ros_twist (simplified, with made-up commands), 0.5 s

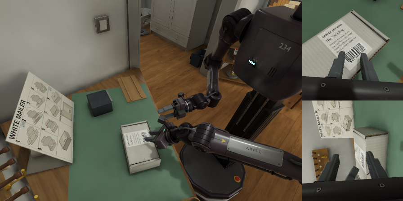R 462 -154 895, 96 -17 -23, -22 4 -97, 50. L 564 -77 879, 39 -62 -68, -85 -53 0, 28. Base. Camera 790 290 1529, -36 -61 -70, -89 46 6

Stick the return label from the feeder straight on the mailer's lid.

right_twist: {linear: {x: -0.001, y: 0.001, z: 0.001}, angular: {x: 0.00, y: 0.00, z: 0.00}}
right_gripper: {position: 0.050}
left_twist: {linear: {x: -0.014, y: 0.186, z: 0.089}, angular: {x: 0.00, y: 0.00, z: 0.00}}
left_gripper: {position: 0.061}
cmd_vel: {linear: {x: 0.000, y: 0.000}, angular: {z: 0.000}}
